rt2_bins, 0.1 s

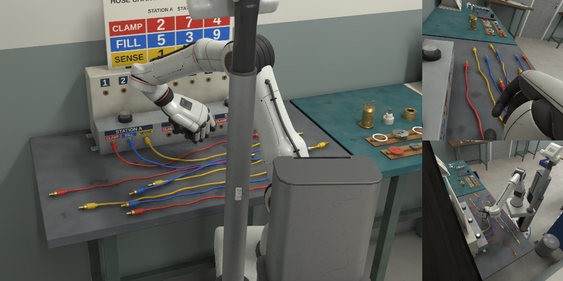R 535 241 69, 35 -3 -94, -19 -98 -4, 12, tips 25 43 154, 25 91 157, 9 62 106, -14 57 94, -30 56 85. Base. Camera -1028 272 926, 87 -5 -49, -5 -100 2

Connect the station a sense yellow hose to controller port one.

0 134 110 126 127 128 117 231 128 128 128 128 128 128 128 128 128 128 128 128 128 128 128 128 128 128
